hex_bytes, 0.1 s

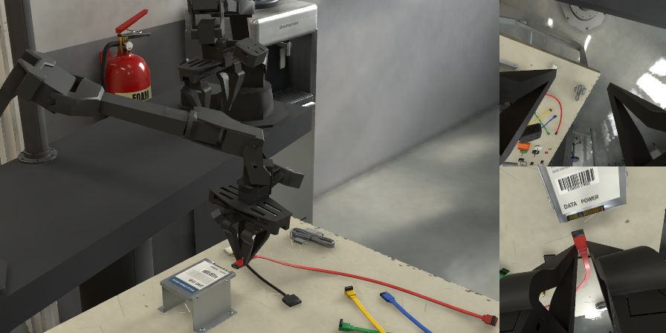R -17 655 1113, -7 100 1, -72 -6 70, 13. L -67 492 1371, 6 100 0, 59 -4 81, 66. Camera 727, -1 41 91, 100 1 0

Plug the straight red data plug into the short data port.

8178048137EE809800F46800800800800800800000
